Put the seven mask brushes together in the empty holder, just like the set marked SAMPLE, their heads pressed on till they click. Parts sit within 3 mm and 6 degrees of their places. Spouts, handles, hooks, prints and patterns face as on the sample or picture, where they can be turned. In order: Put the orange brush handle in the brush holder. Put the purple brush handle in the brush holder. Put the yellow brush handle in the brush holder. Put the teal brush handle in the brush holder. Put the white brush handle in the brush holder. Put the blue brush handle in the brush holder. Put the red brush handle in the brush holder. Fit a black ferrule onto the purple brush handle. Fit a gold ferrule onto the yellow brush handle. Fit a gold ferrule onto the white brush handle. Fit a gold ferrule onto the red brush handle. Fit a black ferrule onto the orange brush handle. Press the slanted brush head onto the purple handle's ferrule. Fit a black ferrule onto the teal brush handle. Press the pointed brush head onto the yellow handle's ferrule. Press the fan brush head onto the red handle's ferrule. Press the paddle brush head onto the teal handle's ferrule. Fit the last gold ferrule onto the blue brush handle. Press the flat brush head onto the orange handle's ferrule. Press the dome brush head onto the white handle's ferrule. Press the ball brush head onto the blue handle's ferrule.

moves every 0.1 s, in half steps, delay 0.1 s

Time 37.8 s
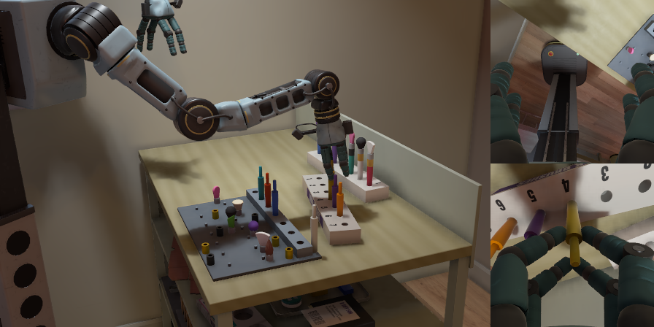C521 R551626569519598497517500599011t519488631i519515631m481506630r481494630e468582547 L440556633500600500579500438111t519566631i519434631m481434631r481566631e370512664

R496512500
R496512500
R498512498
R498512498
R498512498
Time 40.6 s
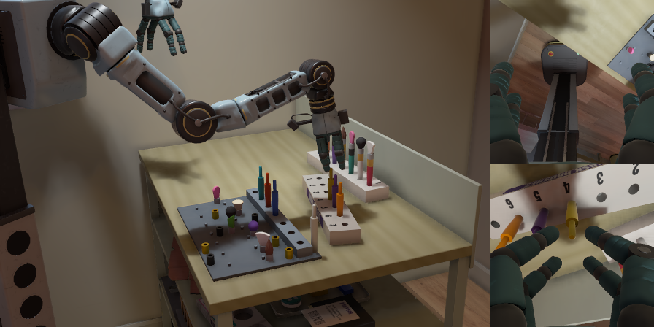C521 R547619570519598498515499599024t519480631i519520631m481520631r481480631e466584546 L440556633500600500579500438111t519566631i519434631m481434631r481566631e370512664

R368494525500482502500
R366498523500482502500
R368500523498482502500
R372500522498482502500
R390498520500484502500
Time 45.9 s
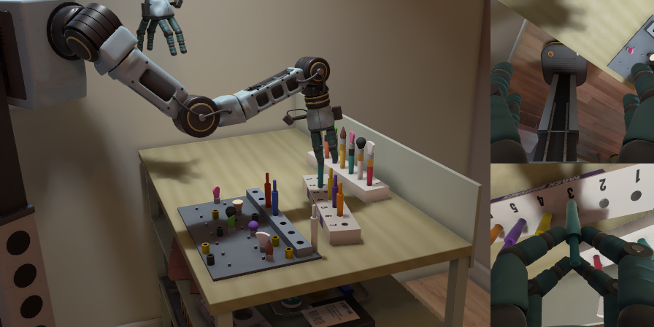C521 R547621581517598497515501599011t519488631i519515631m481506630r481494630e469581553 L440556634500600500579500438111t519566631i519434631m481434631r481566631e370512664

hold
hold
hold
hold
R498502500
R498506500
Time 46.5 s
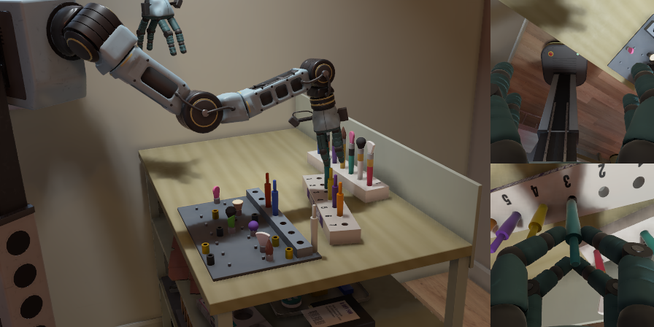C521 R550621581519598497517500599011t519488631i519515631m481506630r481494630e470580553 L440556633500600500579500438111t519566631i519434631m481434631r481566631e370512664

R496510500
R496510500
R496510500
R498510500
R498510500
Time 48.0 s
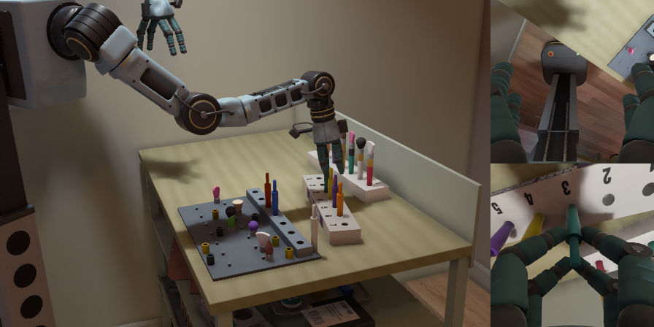C521 R550629581519598497517500599011t519488631i519515631m481506630r481494630e469581553 L440556633500600500579500438111t519566631i519434631m481434631r481566631e370512664

R498508500
hold
hold
hold
Rt500505498i500491497m500493497r500507497
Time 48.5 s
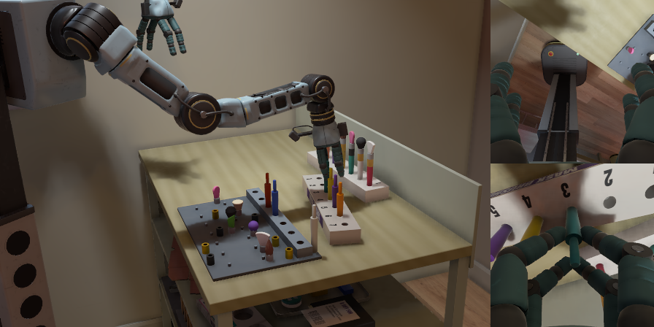C521 R550631581519598497517500599011t519488631i519515631m481506630r481494630e469581553 L440556633500600500579500438111t519566631i519434631m481434631r481566631e370512664

Rt500502499i500497499m500498499r500503499
Rt500499500i500501500m500501500r500499500
Rt500497500i500504500m500503500r500497500
Rt500495500i500505500m500505500r500495500
Rt500491500i500509500m500511500r500488500
R496498498t500495500i500504500m500511500
Ri500501500r500491500
R496494498i500498500
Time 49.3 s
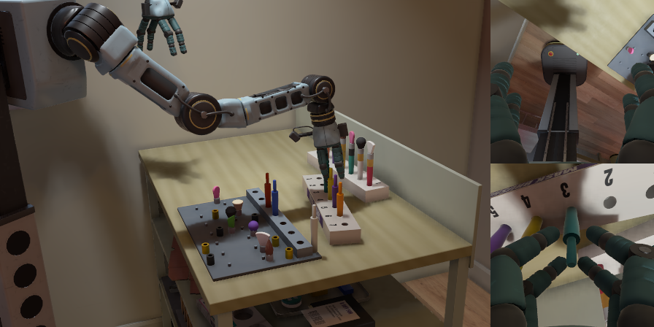C521 R550631581519598497517500599027t519479631i519522631m481516631r481485631e469581553 L440556633500600500579500438111t519566631i519434631m481434631r481566631e370512664

R496478498
R498456498
R498434498
R495422492
R486428465e501502488
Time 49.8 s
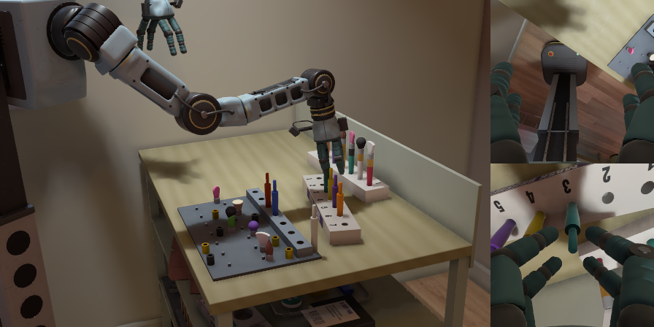C521 R550626581519598497517500599025t519479631i519521631m481520631r481480631e469581553 L440556633500600500579500438111t519566631i519434631m481434631r481566631e370512664

R478444430500502500500
R471466399
R467484379
R466494371498502500500
R463498367
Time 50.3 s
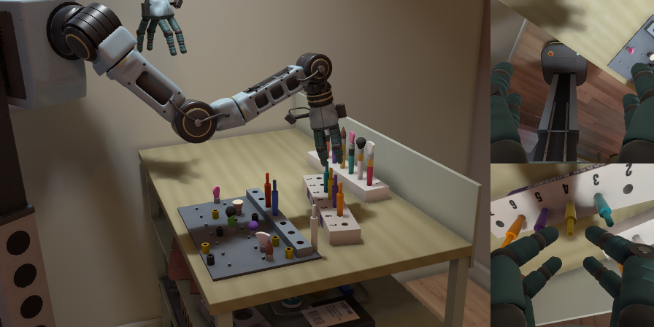C521 R547616568519598497517499598025t519479631i519520631m481520631r481480631e466584546 L440556633500600500579500438111t519566631i519434631m481434631r481566631e370512664

R463500367498504502500
R463500367
R463500367e463516440
R463500367498502500500
R463500369
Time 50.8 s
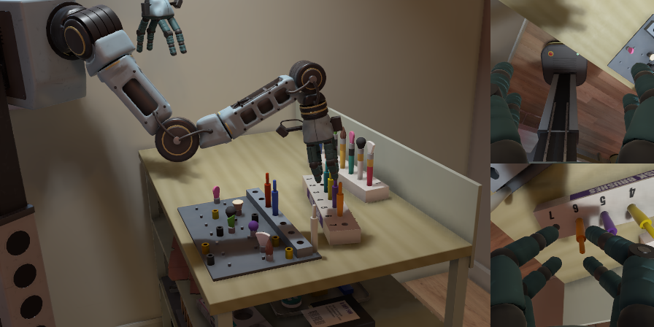C521 R540616542519598497519499598025t519479631i519520631m481520631r481480631e459589531 L440556633500600500579500438111t519566631i519434631m481434631r481566631e370512664

R464502377498504500500
R470504397
R477508422
R485506451
hold
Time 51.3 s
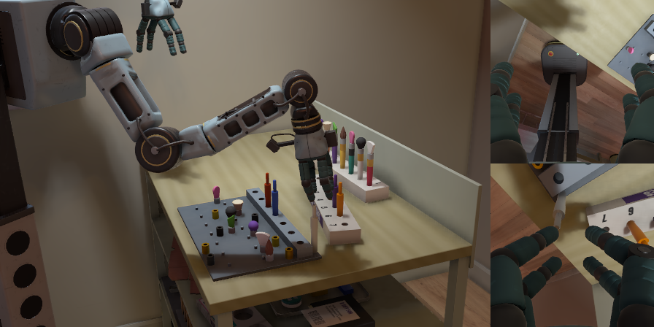C521 R534617520519598497520499598025t519479631i519520631m481520631r481480631e452591522 L440556633500600500579500438111t519566631i519434631m481434631r481566631e370512664

R495500490
hold
hold
hold
R502514500
R506528499
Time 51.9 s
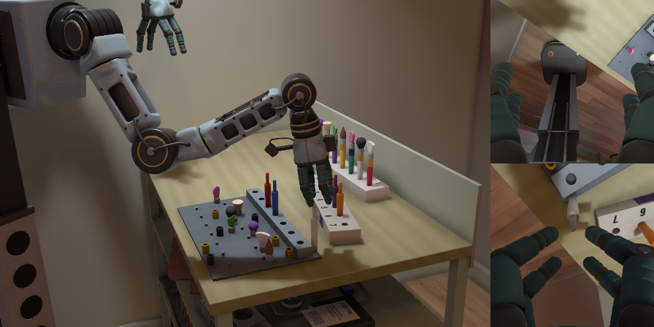C521 R534618517518598496521500598025t519479631i519520631m481520631r481480631e452591520 L440556633500600500579500438111t519566631i519434631m481434631r481566631e370512664

R506546499
R504556500
R500556500
R498548498
R496532498
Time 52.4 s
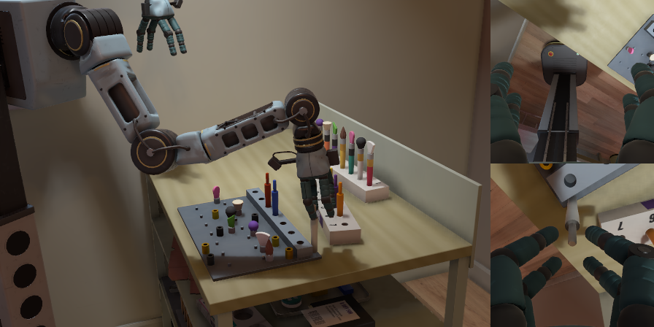C521 R535626517518598496521500598025t519479631i519520631m481520631r481480631e451592521 L440556633500600500579500438111t519566631i519434631m481434631r481566631e370512664

hold
hold
hold
hold
Rt500504500i500495500m500496500r500504500
hold
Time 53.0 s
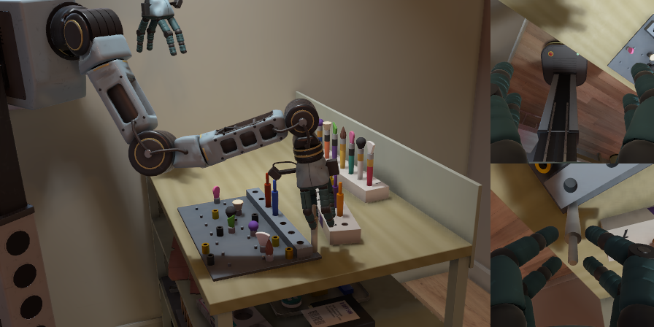C521 R535631517518598496521500598025t519479631i519520631m481520631r481480631e449592521 L440556633500600500579500438111t519566631i519434631m481434631r481566631e370512664

Rt500504500i500495500
Rt500504500i500495500m500496500r500504500
Rt500504500i500495500r500504500
Rt500504500i500495500m500496500r500504500
Rt500499500i500500499m500496500r500504500
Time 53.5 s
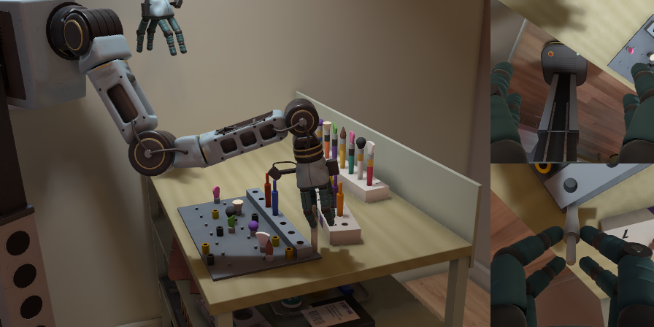C521 R535631517518598496521500598014t519485631i519515631m481515631r481486631e449592521 L440556633500600500579500438111t519566631i519434631m481434631r481566631e370512664

Rr500504501
Rm500496501r500504501
Rr500504500
Ri500501500m500496500r500506500
Rm500495500
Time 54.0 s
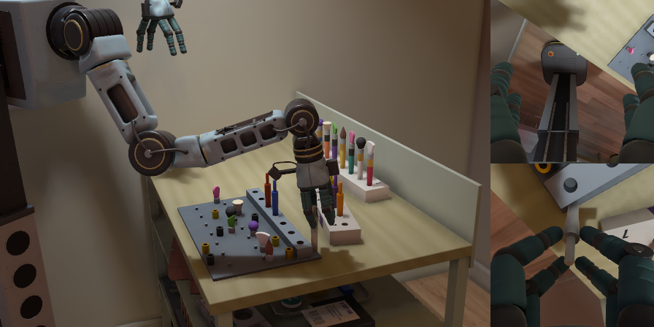C521 R535631517518598496521500598015t519484631i519515631m481510631r481491631e449592521 L440556633500600500579500438111t519566631i519434631m481434631r481566631e370512664

Rt500502500i500498500m500497499r500503499
Rt500506498i500492497m500492496r500507496
R498496500t500504500i500496500m500496499r500502499
R498476500t500501500i500499500m500497499r500503499
R502456502502500498500t500504499i500494498m500493497r500508497
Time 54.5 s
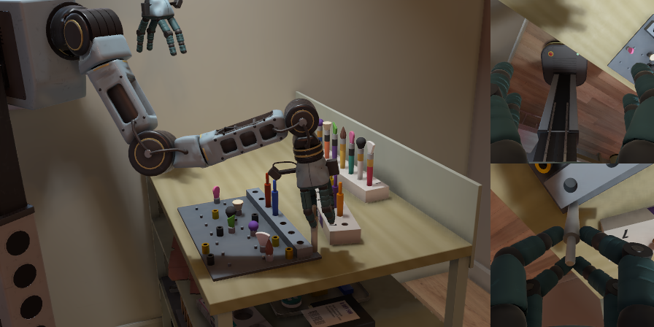C521 R535630517518598496521500598013t519485631i519514630m481507631r481494631e449592521 L440556633500600500579500438111t519566631i519434631m481434631r481566631e370512664

R530444513t500507497i500489495m500488494r500513494
R555444528
R559454560500498500500i500489496m500488495
R542466592r500512494e551480545
R517474619
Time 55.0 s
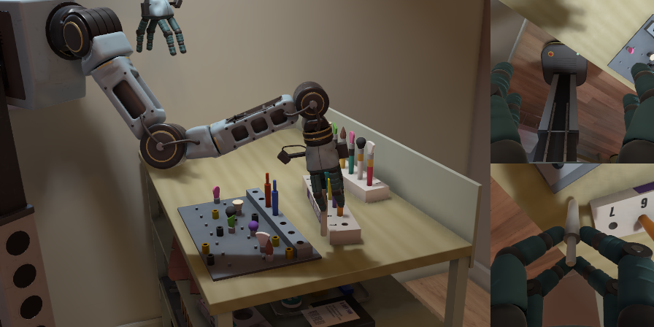C521 R541622521519598497521499598011t519486631i519514630m481506631r481495631e457588522 L440556633500600500579500438111t519566631i519434631m481434631r481566631e370512664

R497480633
R485484640500498498500
R481488641
R482492643
R482494643502498500500
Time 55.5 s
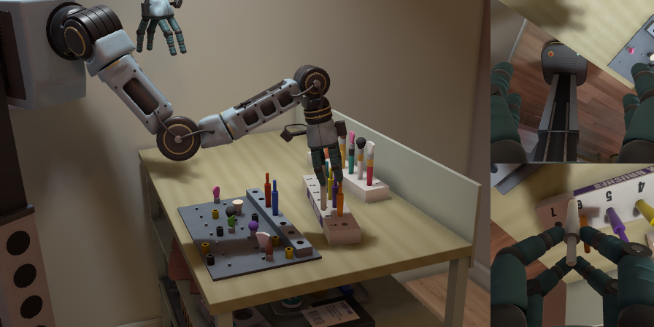C521 R543618546519598496519501598011t519486631i519514630m481506631r481495631e461588533 L440556634500600500579500438111t519566631i519434631m481434631r481566631e370512664

R482494643
R482494643
R481496641502498500500
R485498638
R511504619502496500500
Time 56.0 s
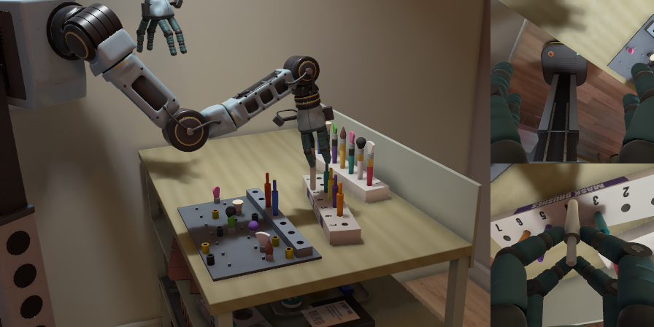C521 R540618574519598496519500598011t519486631i519514630m481506631r481495631e462588547 L440556633500600500579500438111t519566631i519434631m481434631r481566631e370512664

R541510596
R555516562
R552520532
R535516510
hold
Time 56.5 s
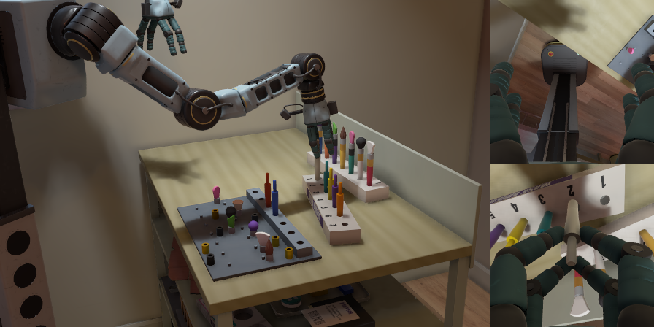C521 R546620593518598496517500599011t519486631i519514630m481506631r481495631e469579559 L440556634500600500579500438111t519566631i519434631m481434631r481566631e370512664

hold
hold
R498498498
hold
hold
R498502498
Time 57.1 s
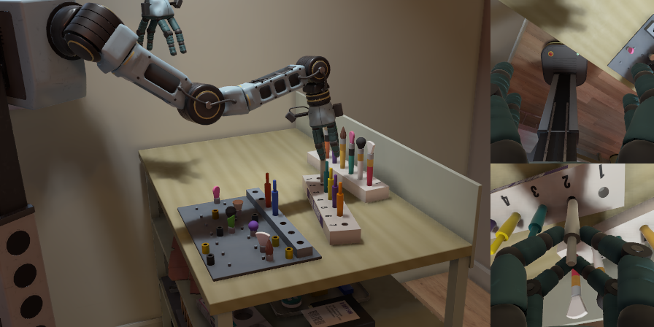C521 R549622593519598497517500599011t519486631i519514630m481506631r481495631e470577560 L440556633500600500579500438111t519566631i519434631m481434631r481566631e370512664

R498506496
R498510496
R498510498
R496510498
R496510500
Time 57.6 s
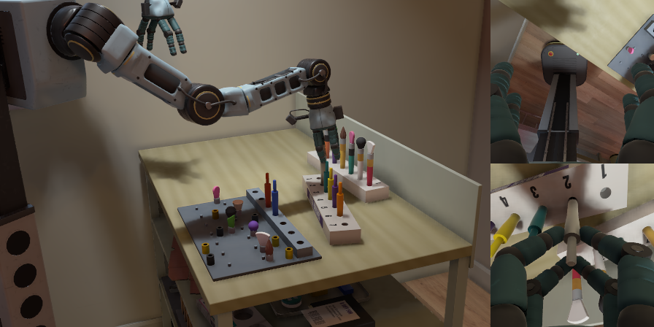C521 R549624593519598497517500599011t519486631i519514630m481506631r481495631e470577560 L440556633500600500579500438111t519566631i519434631m481434631r481566631e370512664

R496510500
R496512500
R496512498
R496512498
R498512498
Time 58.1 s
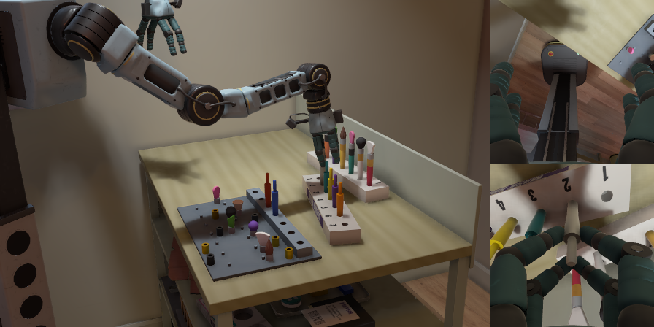C521 R549626593519598497517500599011t519486631i519514630m481506631r481495631e470578560 L440556633500600500579500438111t519566631i519434631m481434631r481566631e370512664

R498512500
R498512500
R496512500
R496512500
R496512500
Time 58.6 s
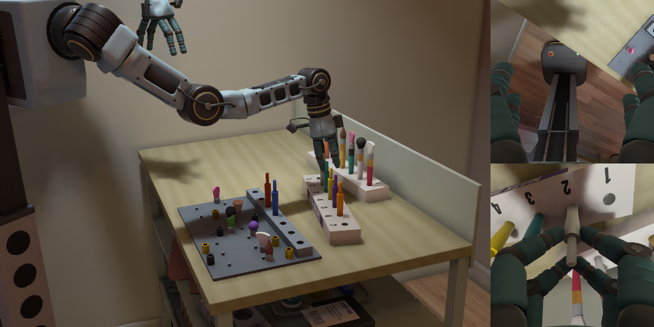C521 R549629593519598497517500599011t519486631i519514630m481506631r481495631e470578560 L440556633500600500579500438111t519566631i519434631m481434631r481566631e370512664

hold
R496504498
hold
hold
hold
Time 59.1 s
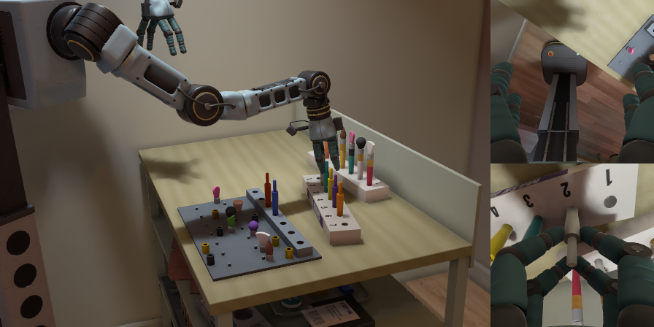C521 R549631593519598497517500599011t519486630i519514630m481506631r481495631e470578560 L440556633500600500579500438111t519566631i519434631m481434631r481566631e370512664

Rt500505498i500490496m500490495r500511495
Rt500502499i500496498m500496498r500504498
Rt500499500i500501500m500501500r500499500
Rt500497500i500503500m500503500r500497500
Rt500495500i500505500m500505500r500495500
Rt500492500i500508500m500512500r500487500
Rt500495501i500506501
Rt500499501i500502501
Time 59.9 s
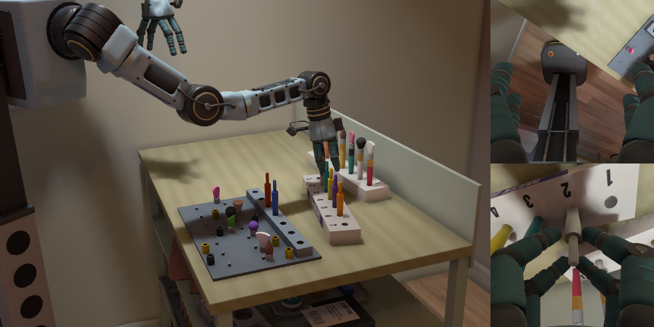C521 R549631593519598497517500599021t519481631i519518630m481512631r481489631e470578560 L440556633500600500579500438111t519566631i519434631m481434631r481566631e370512664

hold
R496482500
R498464500500500498500i500499500r500499500
R498442498
R496428496e501496506
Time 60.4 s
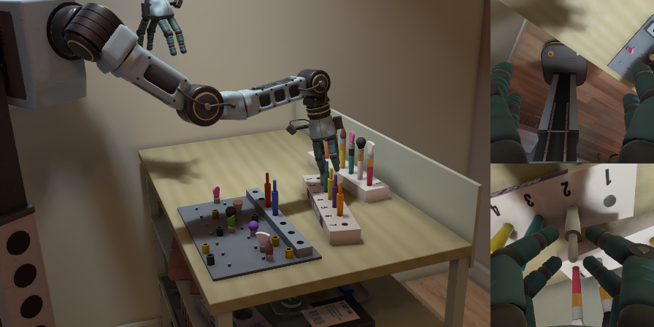C521 R549629593519598497517500599025t519480631i519521631m481520631r481480631e470578560 L440556633500600500579500438111t519566631i519434631m481434631r481566631e370512664

R477428478500506496500
R457438456497514494500
R434458431497522492500
R420476414497526492500
R411488405497530492500
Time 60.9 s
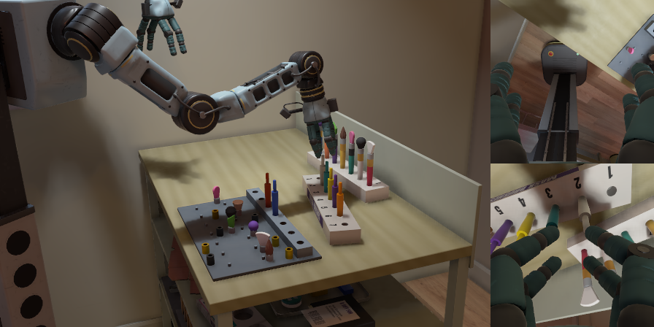C521 R545617588522597495523499597025t519480631i519520631m481520631r481480631e466583556 L440556634500600500579500438111t519566631i519434631m481434631r481566631e370512664

R409496401495530492500
R406500400495532492500
R406500400495532492500
R409500403495532492500
R413500407495530494500
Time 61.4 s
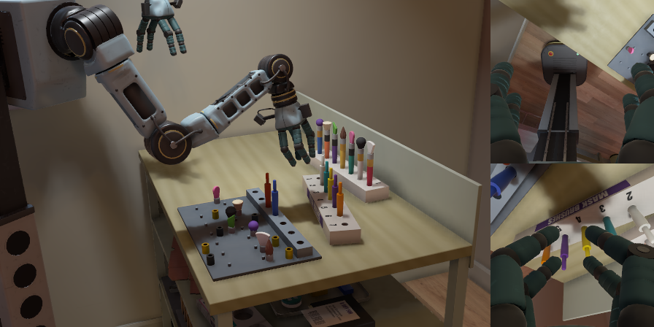C521 R528615569527596489541499591025t519480631i519520631m481520631r481480631e450595544 L440556633500600500579500438111t519566631i519434631m481434631r481566631e370512664

R427504420496524498500e432522467
R443510438498520504500e449514479
R463510460
R479506478500508504500
hold
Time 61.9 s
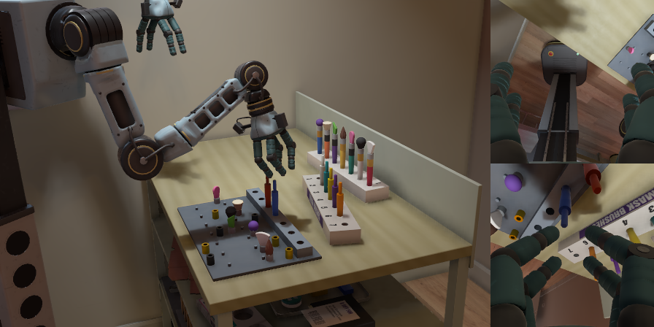C521 R514616554526595484555499583024t519480631i519520631m481520631r481480631e438600537 L440556633500600500579500438111t519566631i519434631m481434631r481566631e371512664

hold
hold
hold
R502514496500500502500
R507530493
R507548493
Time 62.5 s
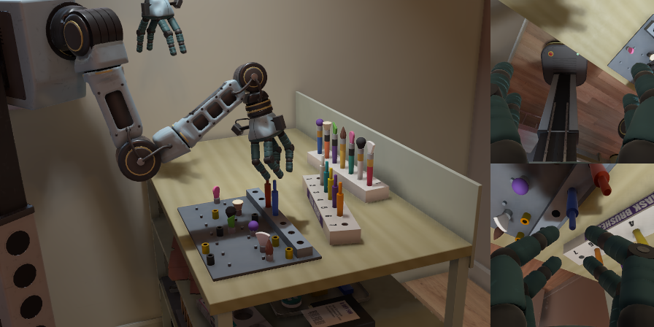C521 R514617553525595483556500583024t519480631i519520631m481520631r481480631e437600536 L440556633500600500579500438111t519566631i519434631m481434631r481566631e371512664

R504558496
R500558498
R498550500
R496532500
R496516500
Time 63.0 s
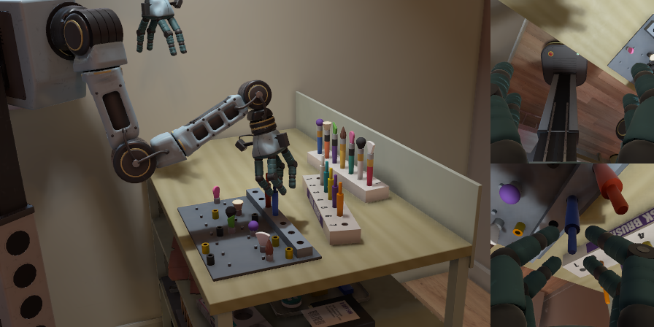C521 R515628552524596483557500582024t519480631i519520631m481520631r481480631e434601536 L440556633500600500579500438111t519566631i519434631m481434631r481566631e371512664

hold
hold
hold
hold
Rt500506500i500494500m500494500r500506500
hold
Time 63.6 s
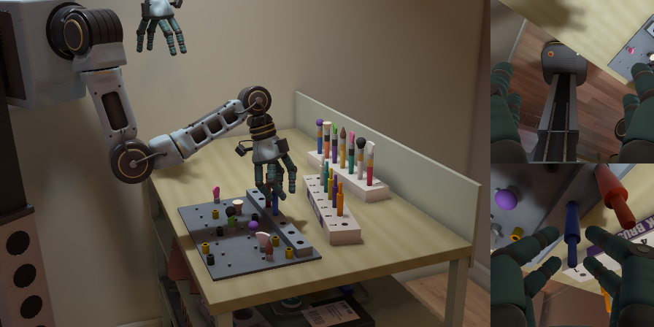C521 R515630552524596483556500583024t519480631i519520631m481520631r481480631e433601535 L440556633500600500579500438111t519566631i519434631m481434631r481566631e371512664

Rt500506500i500494500m500494500r500506500
Rt500506500i500494500m500494500r500506500
Rt500501500i500499500m500494500r500506500
Rm500494499r500506499
Rt500500499m500494500r500506500
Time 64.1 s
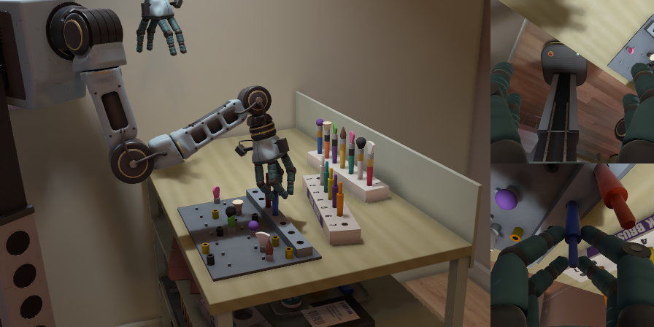C521 R515630552524596484556500583014t519486632i519516632m481511631r481489631e433601535 L440556633500600500579500438111t519566631i519434631m481434631r481566631e371512664

Rm500494500r500506500
Rt500503499i500496499m500499500r500501500
Rt500506498i500491497m500495497r500505497
Rt500509497i500486495m500491495r500509495
Rt500509497m500490495r500510495
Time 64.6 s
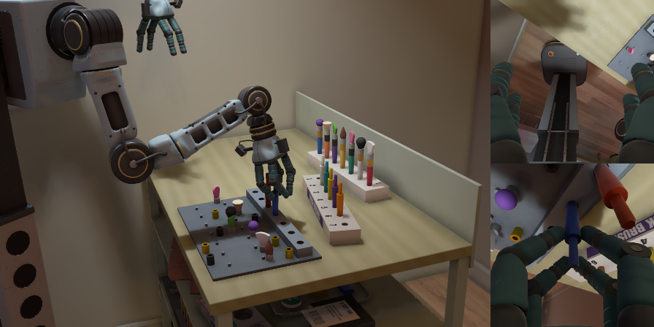C521 R515630552524596483556500583012t519487631i519515632m481506631r481494631e433601535 L440556633500600500579500438111t519566631i519434631m481434631r481566631e371512664

R498488498
R498468498i500487495
R511450493
R536444480500502500500
R565450465500504500500
R591466452500508500500
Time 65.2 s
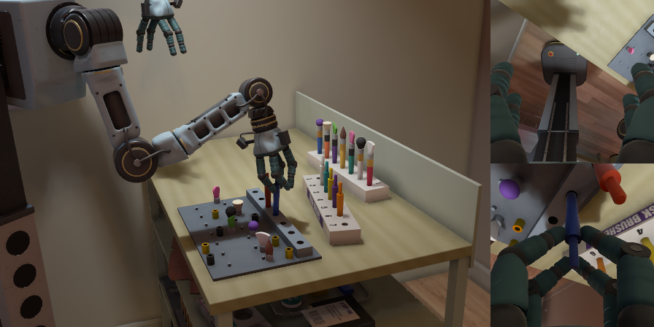C521 R517624551524596484556500583011t519487631i519514632m481506630r481494630e437600535 L440556633500600500579500438111t519566631i519434631m481434631r481566631e371512664

R606478444500508500500
R616486439500508498500
R616488439500508498500
R614490439500508498500
R601496445500508498500
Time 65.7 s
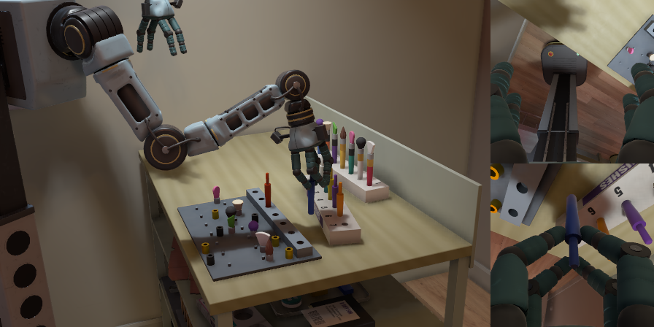C521 R537620541522596482561501580011t519487631i519514632m481506630r481494630e454593535 L440556633500600500579500438111t519566631i519434631m481434631r481566631e370512664

R578504457500506496500
R549508470500504496500
R525508485
hold
R500500498
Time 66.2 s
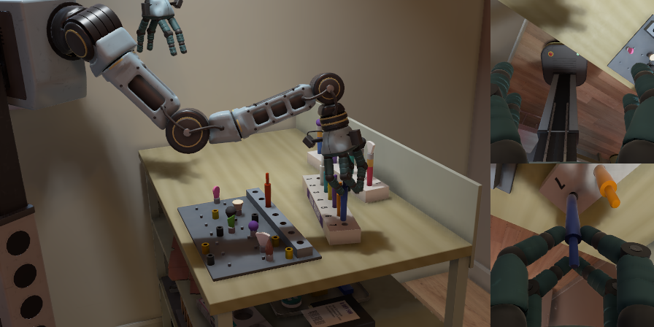C521 R553621533522596481564500577011t519487631i519514632m481506630r481494630e466585534 L440556633500600500579500438111t519566631i519434631m481434631r481566631e370512664

hold
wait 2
R498502500
R498506502
R498510502
R498510502
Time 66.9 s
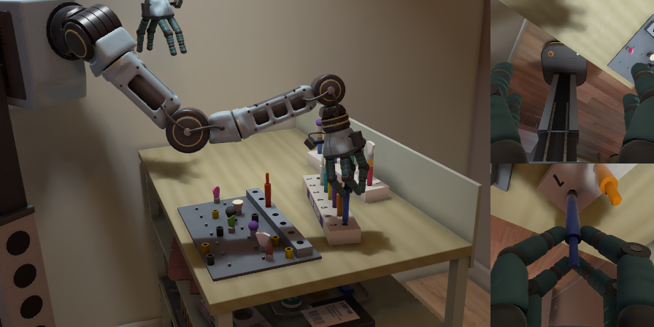C521 R553622532523596481564500577011t519487631i519514632m481506630r481494630e466585534 L440556633500600500579500438111t519566631i519434631m481434631r481566631e370512664

R498510500
R498510500
R496510498
R496512498
R496512498
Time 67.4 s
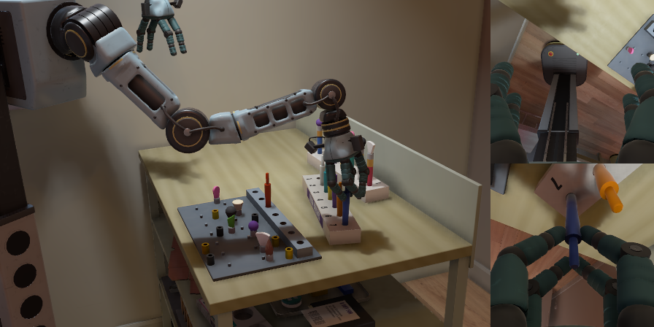C521 R553624533523596481564500577011t519487631i519514632m481506630r481494630e465585534 L440556633500600500579500438111t519566631i519434631m481434631r481566631e370512664

R496512500
R496512500
R498514500
R498514498
R498512498
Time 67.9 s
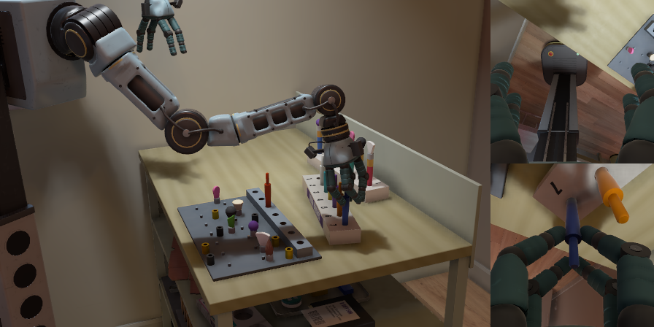C521 R553627533523596481564500577011t519487631i519514632m481506630r481494630e465585535 L440556633500600500579500438111t519566631i519434631m481434631r481566631e370512664

R496512498
R496512500
hold
hold
hold
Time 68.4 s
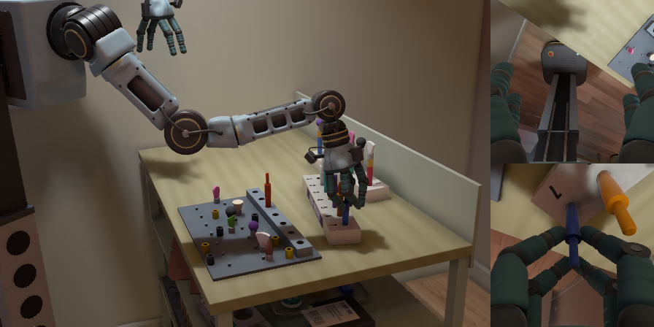C521 R553630533523596481564500577011t519487631i519514632m481506630r481494630e465586535 L440556633500600500579500438111t519566631i519434631m481434631r481566631e370512664

hold
Rt500504499i500493498m500495498r500505498
Rt500499500i500499500m500501500r500501500
Rt500498500i500502500m500502500r500498500
Rt500496500i500504500m500504500r500496500
Rt500492499i500509499m500511500r500488500
Rm500511500r500488500
Rt500497500i500503499m500510500
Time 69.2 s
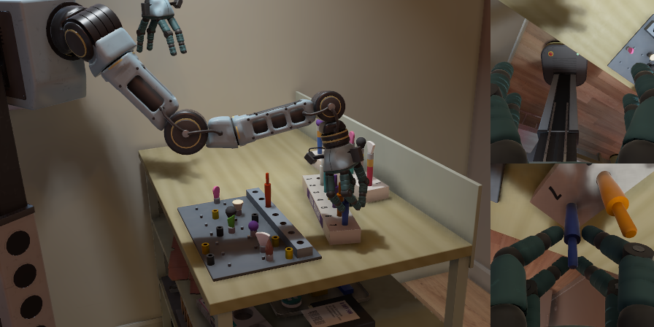C521 R553630533523596481564500577020t519483631i519518632m481510631r481490631e465586535 L440556633500600500579500438111t519566631i519434631m481434631r481566631e370512664

Ri500499500
R496488498
R496470498
R496448500
R496432500r500499500
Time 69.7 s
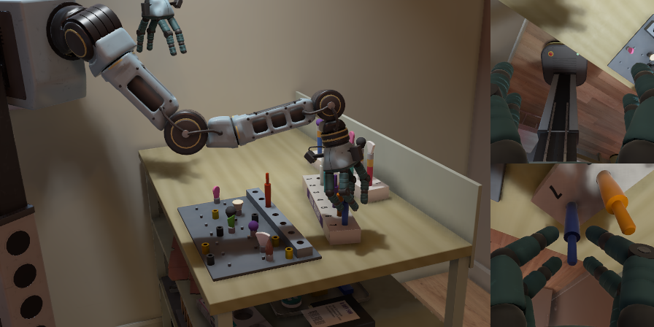C521 R553629533523596481564500577025t519480631i519521631m481520631r481480631e465586534 L440556633500600500579500438111t519566631i519434631m481434631r481566631e370512664

R481430512500496500500e501500506
R453442533500490500500
R426462555500484500500
R407480569500478500500
R395492574500476502500
